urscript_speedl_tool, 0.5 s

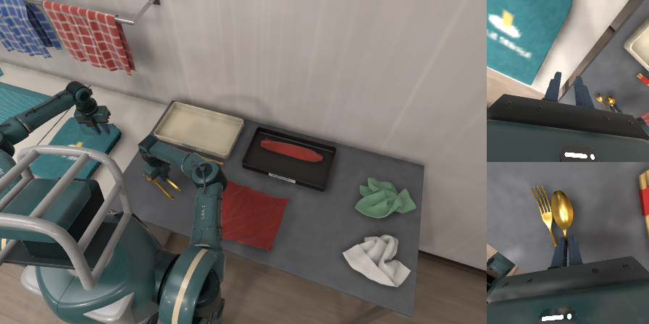R -339 1078 654, 1 100 1, 63 -1 78, 6. L -578 969 803, 1 100 0, 100 -1 1, 26. Base. Camera 1122, -2 83 56, 100 3 0

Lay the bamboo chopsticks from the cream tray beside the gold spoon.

speedl(in_tool([-0.034, 0.010, -0.060, 0.00, 0.00, -0.04]), a=5) # right
rq_move(247) # right
speedl(in_tool([0.004, 0.022, 0.001, 0.00, 0.00, -0.11]), a=5) # left
rq_move(194) # left
set_base([0.000, 0.000, 0.000])
